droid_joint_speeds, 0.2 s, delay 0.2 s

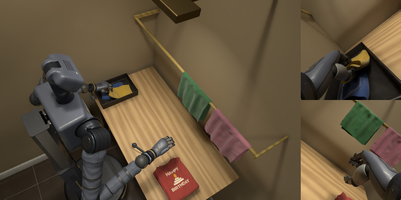R joints -34 23 16 130 31 -22 -2, 432 -324 1022, 64 5 -77, 77 5 64, 45, tips 15 17 124, 21 77 125, 4 77 126, -13 77 122, -28 80 110. L joints -31 29 5 108 40 -13 -14, 415 330 865, 45 -6 -89, -88 12 -46, 1, tips 16 -42 122, 21 -58 125, 4 -57 124, -13 -54 122, -28 -55 109. Torso joints 835. Base. Camera -33 -696 2248, 38 45 -81, 80 -60 4

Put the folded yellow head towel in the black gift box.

[0.00, 0.00, 0.00, 0.00, 0.00, 0.00, 0.00, 0.53, 0.000, 0.000, 0.000, 0.000, 0.000, 0.000, 0.000, 0.000, 0.000, 0.000, 0.000, 0.000, 0.000, 0.000, 0.000, -0.02, -0.04, 0.04, 0.03, -0.05, -0.17, 0.03, 1.00, 0.000, 0.000, 0.000, 0.000, 0.000, 0.000, 0.000, 0.000, 0.000, 0.000, 0.000, 0.000, 0.000, 0.000, 0.000, 0.000, 0.000, 0.000, 0.00]
